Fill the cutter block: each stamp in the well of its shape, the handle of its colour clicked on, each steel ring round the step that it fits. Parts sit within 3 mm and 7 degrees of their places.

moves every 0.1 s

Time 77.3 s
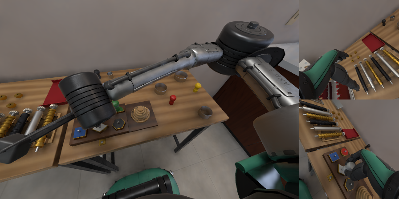C550 R456577290500600500428500569012t515534624i523560625m506561625r490543556l478542551e549524315 L361542277500600500528500404096t515512623i521394624m504394625r487393622l472396602e379532180

R501504501
R501509502
R500511501
R500510500t502509497
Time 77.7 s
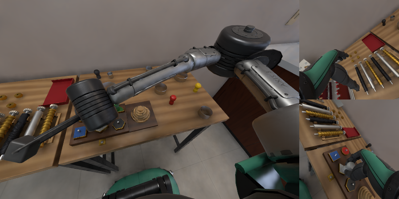C550 R456581290500600500428500569012t515534624i523560625m506561625r490543556l478542551e549526315 L361542277500600500528500404096t515512623i521394624m504394625r487393622l472396602e379532180

R500509500
R500508500e499500500
hold
R501501500
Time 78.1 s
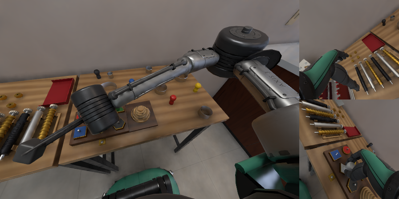C550 R456583290500600500428500569012t516534624i523560625m506561625r490543556l478542551e549526315 L361542277500600500528500404096t515512623i521394624m504394625r487393622l472396602e379532180

hold
hold
R500503500t501512497i499494498m499493497
R500505500t502520493i499490496m499490495r500500501
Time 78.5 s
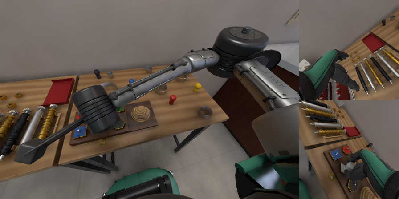C550 R456584291500600501428499569012t516533624i523560625m506560625r490543556l478542551e549527315 L361542277500600500528500404096t515512623i521394624m504394625r487393622l472396602e379532180

R500508500t502523491i498489496m499489494
R501511500t502524491m500489495r500501500
R501512500t502523491
R501513500t502524491m500490496
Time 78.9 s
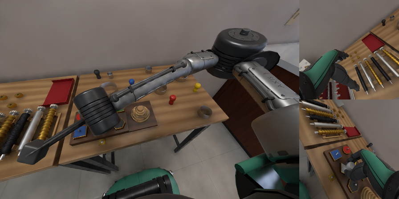C550 R455584291499600501428498569011t516534624i523559625m506560624r490543556l478542551e548528316 L361542277500600500528500404096t515512623i521394624m504394625r487393622l472396602e379532181

hold
R501513500
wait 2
R501507500
R501501500
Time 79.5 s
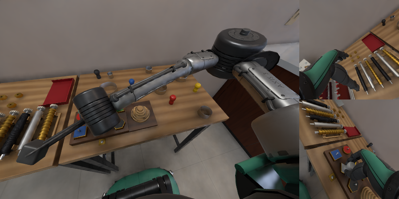C550 R456584291499600501428499569011t515534624i523560625m505561625r490543556l478542551e549527315 L361542277500600500528500404096t515512623i521394624m504394625r487393622l472396602e379532181

R500496500
R500492500
R500493500
R501496500t502521491i498488495m500488494
